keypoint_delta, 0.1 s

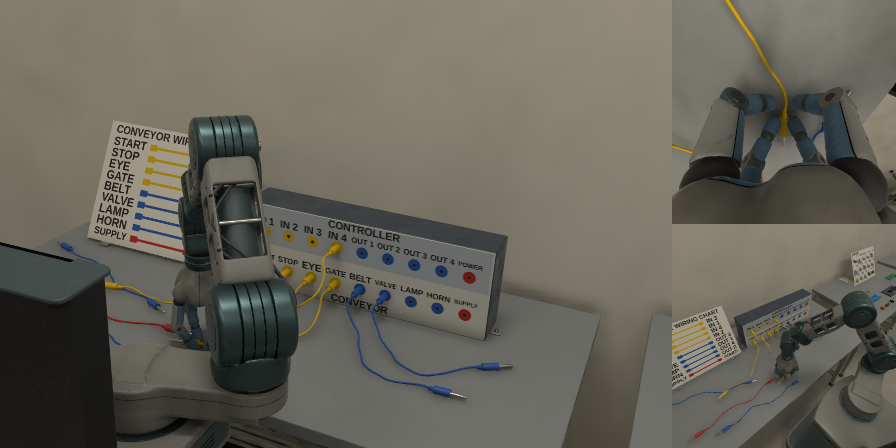R -224 804 1330, 0 100 0, -82 0 -57, 27, tips 0 -26 157, 27 0 157, 0 19 160, -19 0 159. Base. Camera 1625, 2 38 92, 100 -5 0

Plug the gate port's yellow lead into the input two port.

R501500500488499491512499508t500500500i500500500m500486493r514500493 B500500500
